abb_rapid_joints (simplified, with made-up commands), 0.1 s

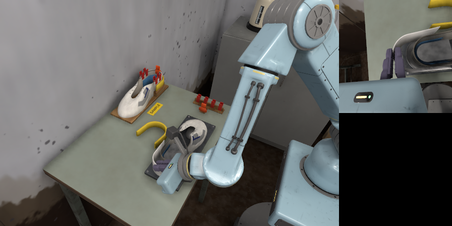R joints -19 40 35 124 -138 71 -53, 508 300 101, 82 1 -57, -1 -100 -3, 5. Torso joints 456. Camera 322 631 638, 33 -66 -67, -87 -49 5
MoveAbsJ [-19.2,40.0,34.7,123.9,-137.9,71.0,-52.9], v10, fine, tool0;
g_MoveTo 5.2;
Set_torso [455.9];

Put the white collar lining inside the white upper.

MoveAbsJ [-18.1,40.6,33.8,126.2,-141.1,71.3,-50.2], v150, fine, tool0;
g_MoveTo 0.0;
